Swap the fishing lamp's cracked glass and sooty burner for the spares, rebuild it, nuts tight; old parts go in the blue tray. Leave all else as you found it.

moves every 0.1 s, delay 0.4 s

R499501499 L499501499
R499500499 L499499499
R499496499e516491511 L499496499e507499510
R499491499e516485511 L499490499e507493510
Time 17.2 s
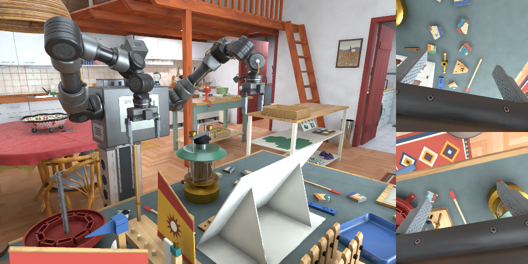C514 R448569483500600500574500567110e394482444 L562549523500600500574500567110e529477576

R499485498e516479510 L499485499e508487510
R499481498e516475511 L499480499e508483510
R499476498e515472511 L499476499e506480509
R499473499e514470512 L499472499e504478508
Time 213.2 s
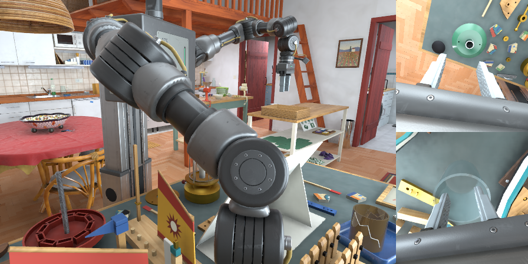C514 R512605312499600500400499504042e469504344 L606528551500600500437500423052e562448593

R499493499
R499482499
R500465498
R499452500
R500442500
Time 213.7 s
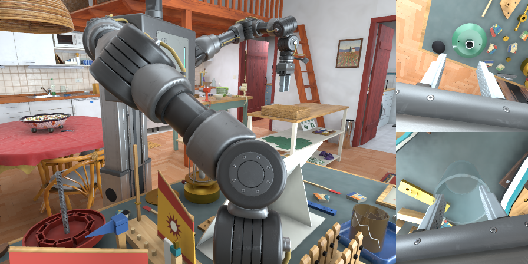C514 R512606312500600500400500504057e469504344 L606528551500600500437500423052e562448593

R499438500
R499438499
R498439499e503457502
R499439499
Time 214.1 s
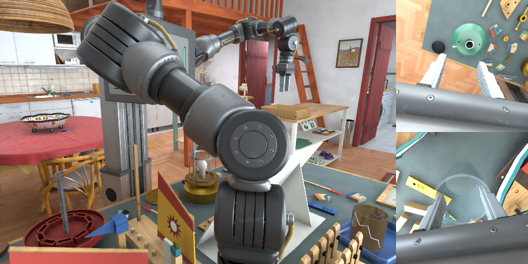C514 R512595311500600500400500504057e465496341 L606528551500600500437500423052e562448593

R499439499
R502439502501499500500
R506440507501497500500e518457514
R512444515500494500500e525452519
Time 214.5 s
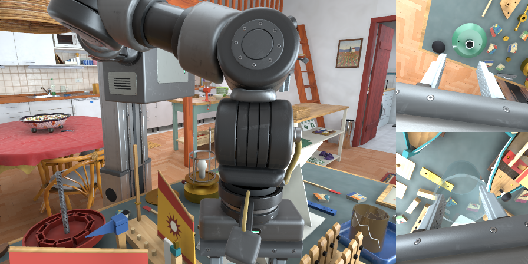C514 R512571312500600500400500504057e458481338 L606528551500600500437500423052e562448593

R518449523500490500500e529453523
R524456532500487500500e533460525
R527462538500485500500e536463528
R528470543500483500500e537467529
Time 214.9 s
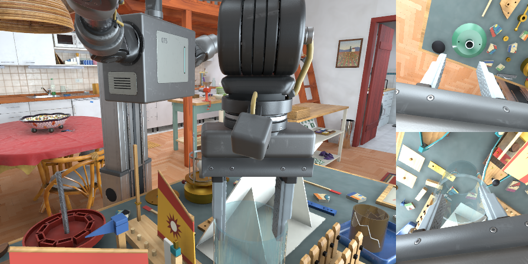C514 R513547313500600501400500503057e457467339 L606528551500600500437500423052e562448593

R527475546500482500500e537472530
R526479550500481500500e537477530
R525482552500481500500e538477533
R523485554500480500500e537475535
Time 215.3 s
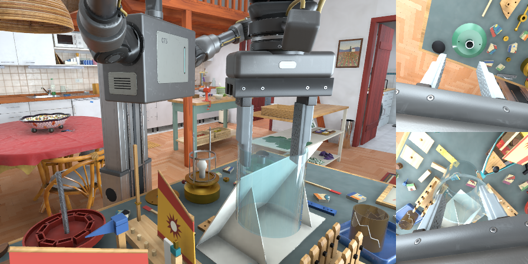C514 R523529324500600500401500487057e462452345 L606528551500600500437500423052e562448593

R520488555501480500500e537478536
R518491557501479500500e536482535
R515493558501479500500
R512494559500479500500
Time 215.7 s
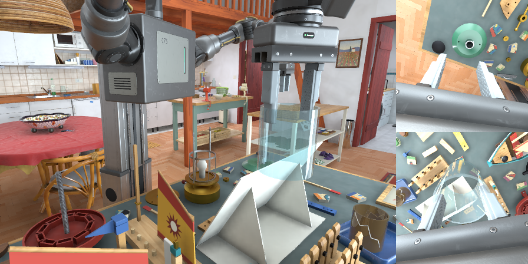C514 R534520342500600500407500463057e468443352 L606528551500600500437500423052e562448593

R509495560500478499500
R506497560500478499500
R503498561501478500500
R499500561501477500500e534490542
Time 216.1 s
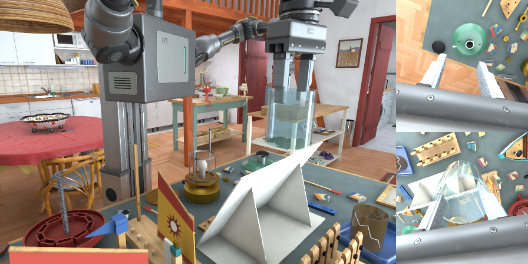C514 R542516364499600500420500439057e475436360 L606528551500600500437500423052e562447593

R496501561501477500500
R493502560500477500500
R490503560500477500500
R486504560500476500500
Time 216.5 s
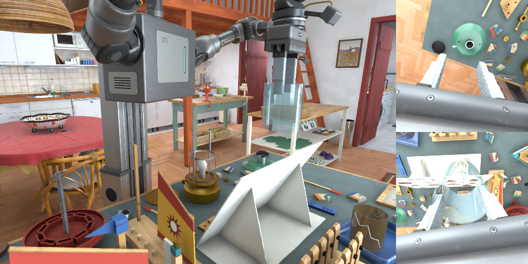C514 R546515388500600500441500419057e481433367 L606528551500600500437500423052e562447593

R483505559501475500500
R479507558501475500500
R476508556501475500500
R473509555500475500500
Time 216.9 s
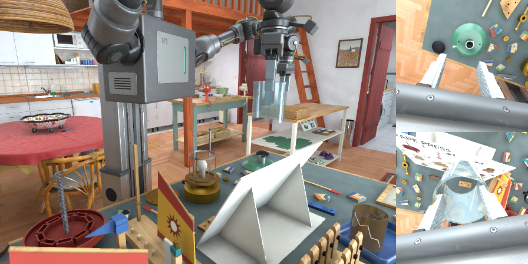C514 R545515411500600500469500405057e487430376 L606528551500600500437500423052e562448593

R470510553500474500500
R467512551501474500500
R464513549501473500500
R460515547500473500500
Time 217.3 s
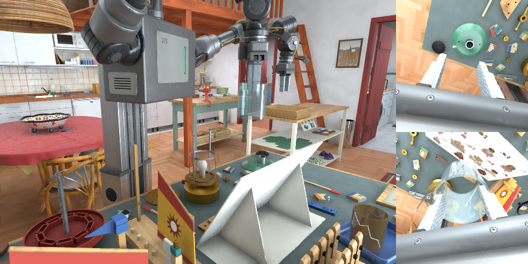C514 R539518434500600500502500400057e493428385 L606528551500600500437500423052e562448593

R457517544500473500500
R456520540500473500500
R457521535501474500500
R466521525500480500500
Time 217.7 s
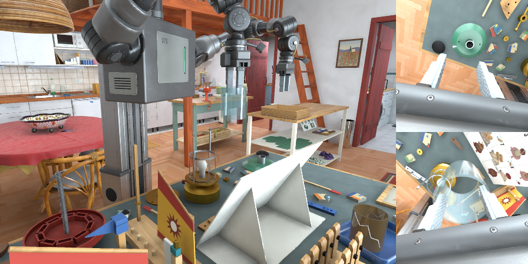C514 R526523457500600500540500409057e501428400 L606528551500600500437500423052e562448593

R476519515500487501500
R487513506
R493506501501498500500
hold
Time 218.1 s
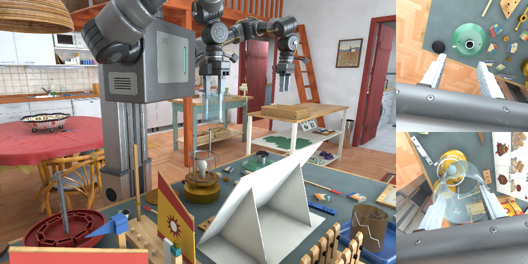C514 R512529471500600500567500426057e506430412 L606528551500600500437500423052e562448593

hold
hold
hold
hold
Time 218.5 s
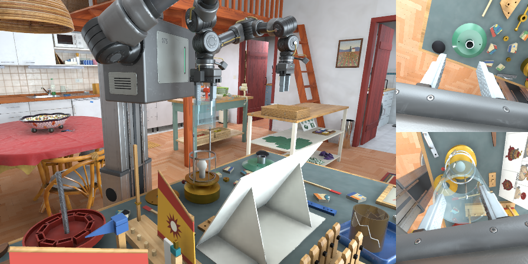C514 R507534475500600500575500434057e509433418 L606528551500600500437500423052e562448593

R494511499499500500500e506506517
R491522499
R490533499499500500500
R493538500
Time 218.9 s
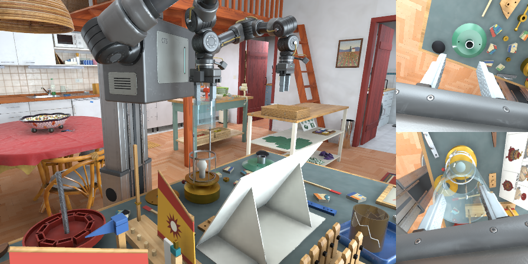C514 R506534475500600501575501434057e509433418 L606528551500600500437500423052e562448593

R496542499
R498543499
R498543499
R497543499e516543513
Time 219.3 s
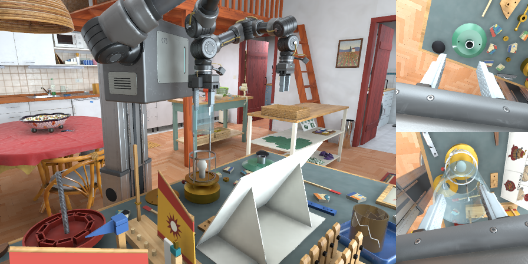C514 R505541475500600500575500434057e512437422 L606528551500600500437500423052e562448593

R497543499e516553506
R497543499e514562501
R498543499e511567495
R498540498e506557498
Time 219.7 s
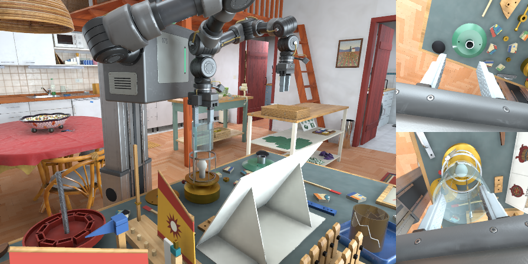C514 R504557475499600500575500434057e519451427 L606528551500600500437500423052e562448593

R497533498
R497524498
R497516500e500517504
R497512500e500514503
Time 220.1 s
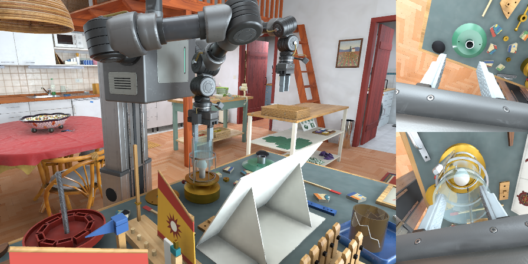C514 R504574475500600500575500434057e524473426 L606528551500600500437500423052e562448593

R498507499e500508503
R498506498e500505504
hold
hold
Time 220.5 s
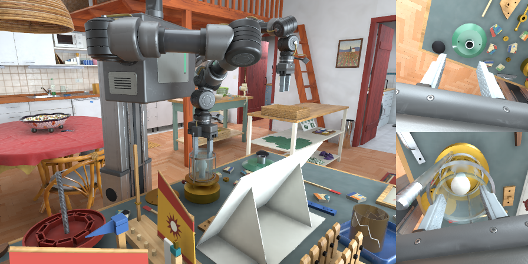C514 R504584475500600500575500434057e525486425 L606528551500600500437500423052e562447593

hold
R497501497
R497497497
hold
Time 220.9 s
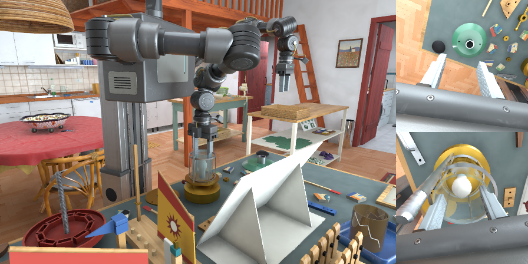C514 R504585476500600499575500434057e525488425 L606528552500600500437500423052e562448593

R498497497
hold
hold
hold
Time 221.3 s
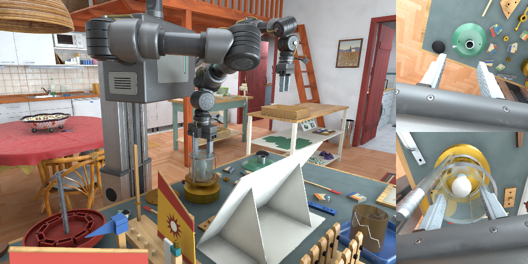C514 R504584475500600500575500434057e525488424 L606528551500600500437500423052e562448593

hold
R498500500502500498500
R498500501503500497500
R497500501503500497500
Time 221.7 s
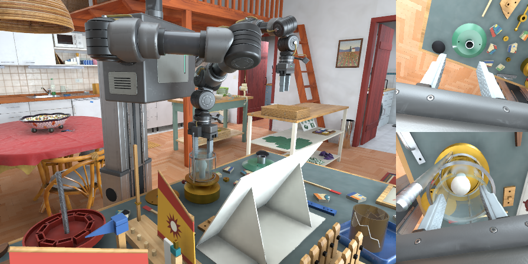C514 R504584475500600500575500434057e525488424 L606528551500600500437500423052e562447593

hold
hold
hold
R499501500
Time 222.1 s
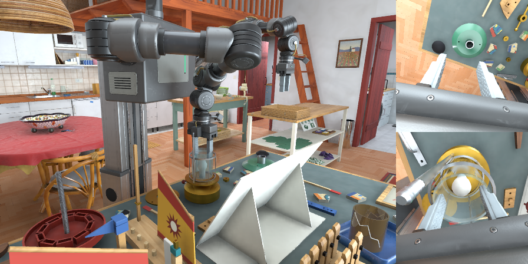C514 R504583475502600503575500434057e525488423 L606528551500600500437500423052e562448593

R499502500
R498504500
R498506499
R498506499
R498506499
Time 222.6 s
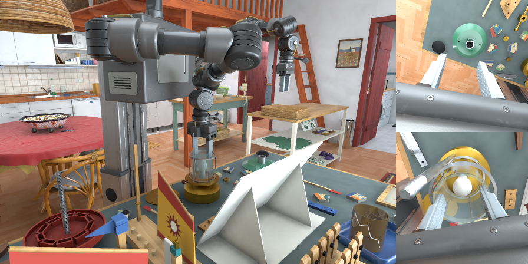C514 R504583476503600503575500434057e525488423 L606528551500600500437500423052e562448593

hold
hold
hold
hold
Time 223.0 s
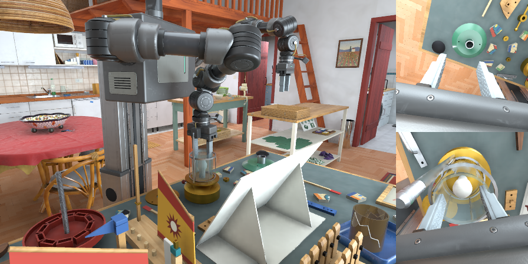C514 R504584476503600504575500434057e525489423 L606528551500600500437500423052e562447593

R499501500
R499498500
R499497500
hold
hold
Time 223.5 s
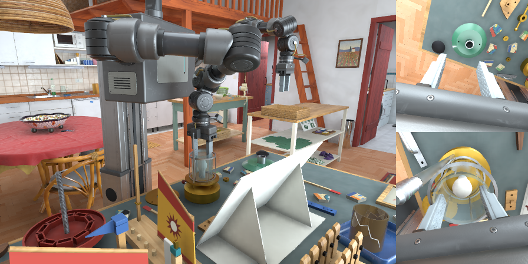C514 R504585475503600504575501434057e525489422 L606528551500600500437500423052e562448593

hold
R497501498499500500500
R497501498498500501500
R497501498498500501500
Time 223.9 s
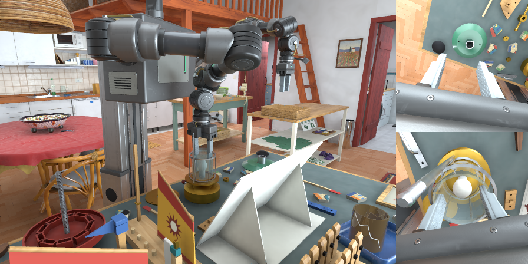C514 R505584476502600504575500434057e525488423 L606528551500600500437500423052e562448593

R498500499
hold
hold
hold
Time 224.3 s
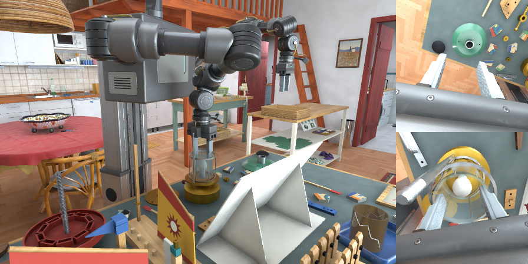C514 R504584475502600502575500434057e525488423 L606528551500600500437500423052e562447593

R497501499
hold
R497503500
R497505500
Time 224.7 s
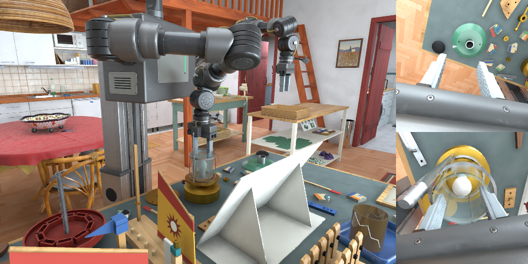C514 R504584475501600502575500434057e525488423 L606528551500600500437500423052e562448593

R497506499
R498506499
R498504499
hold
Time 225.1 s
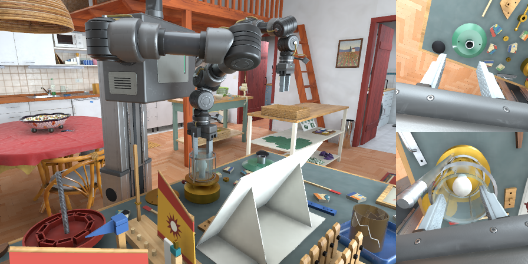C514 R504584476501600502575500434057e525488424 L606528551500600500437500423052e562448593

hold
R497501499499499501490
R497499499498499501490
R497488499498500501490
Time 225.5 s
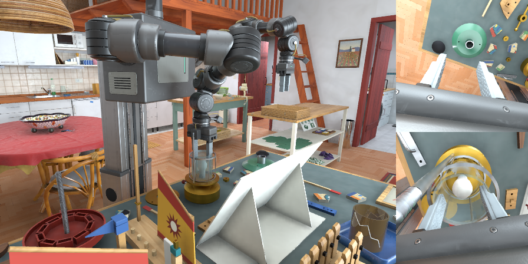C514 R504586476501600502575500434057e525490424 L606528551500600500437500423052e562448593

R497475499499500500490
R498459499500500500495
R498448499
R498441499
R498442498499502500500e492445500
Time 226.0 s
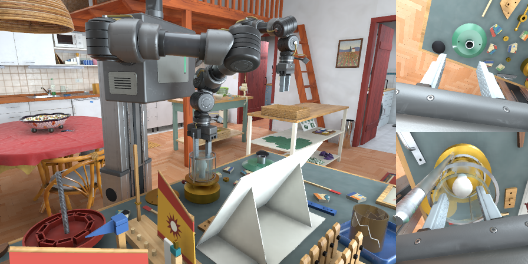C514 R504584475500600500575500434047e525489425 L606528551500600500437500423052e562448593

R500450493499512500500e489445495
R504457488500525500473e485447489
R509468480500542500500e486460479
R512475473500554500500
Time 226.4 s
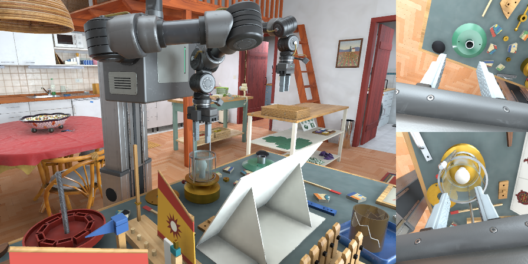C514 R504566475500600500575500434042e524472423 L606528551500600500437500423052e562448593

R514482469500560500500
R515486469500562500500
R515489470500561500500
R514490470500562500500
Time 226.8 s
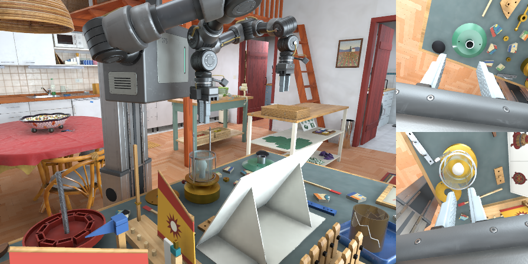C514 R506548472500600500553500415015e519452416 L606528552500600500437500423052e562448593

R514492470499561500500e492496481
R514494470499561500500e493497485
R514496469499561500500e494499487
R514498469500562500500e493495490
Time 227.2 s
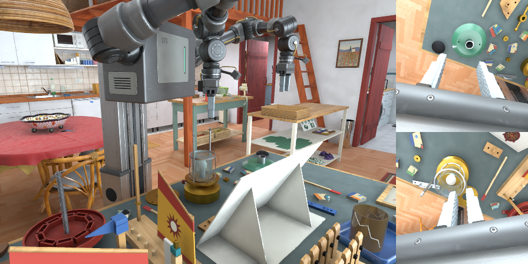C514 R512542460500600500476500403015e513448401 L606528551500600500437500423052e562448593

R513502470500561500500e494493495
R513505472499557499500e498498498
R510511478499544500500e505508502
R506514485500530500500e509511506
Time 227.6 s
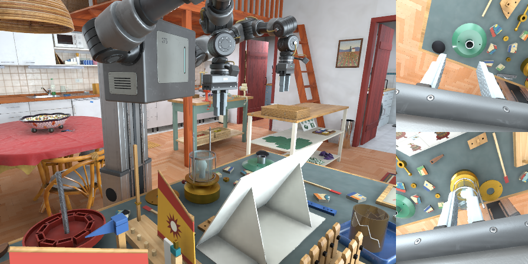C514 R518539449500600500413500451015e508447388 L606528551500600500437500423052e562448593

R502512492500514500500e512508512
Re512505516
hold
hold
